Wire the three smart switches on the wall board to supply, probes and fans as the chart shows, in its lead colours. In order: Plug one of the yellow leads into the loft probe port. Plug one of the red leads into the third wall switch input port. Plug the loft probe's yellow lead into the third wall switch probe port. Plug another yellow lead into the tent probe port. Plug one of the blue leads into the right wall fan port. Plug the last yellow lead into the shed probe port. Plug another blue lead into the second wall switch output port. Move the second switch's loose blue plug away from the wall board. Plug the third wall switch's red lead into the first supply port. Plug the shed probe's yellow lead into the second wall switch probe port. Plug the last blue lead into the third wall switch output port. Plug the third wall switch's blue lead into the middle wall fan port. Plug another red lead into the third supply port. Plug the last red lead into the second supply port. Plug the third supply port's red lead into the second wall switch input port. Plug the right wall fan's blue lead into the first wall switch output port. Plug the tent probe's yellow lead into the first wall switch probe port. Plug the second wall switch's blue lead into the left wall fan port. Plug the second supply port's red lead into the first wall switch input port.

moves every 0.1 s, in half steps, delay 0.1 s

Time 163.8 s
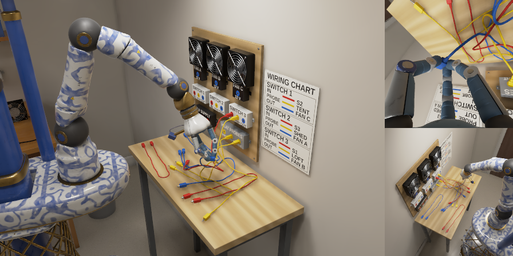C526 R509644506541589479540503591005t500478645i502500647m493500649e419542504

R502448536489466505500
R500450539481468506500
R500450539477470507500t500525487i468482468m539482465
R500452539475472506500t500528485i465480464m542480460
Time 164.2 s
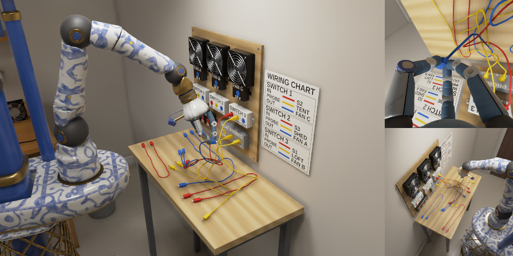C526 R509633514543588478516517597005t500478645i502500647m493500649e414540507

R498456537472476504500t500530482i462479458m544479454
R498458537472476502500t500532481i461478456m545478452
R500462537469478501500
R499466535469480499500
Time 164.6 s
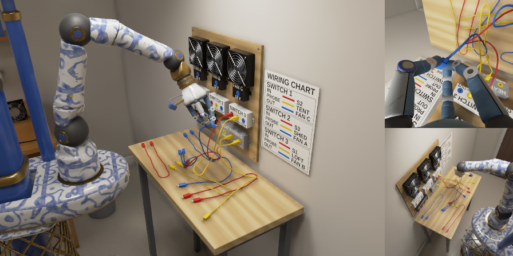C526 R509623522546582467499538593004t500478645i501501647m492500649e413540510

R499468535469480499500t500531481
R501470534469478497500
R501474534468478495500
R503478534468480495500
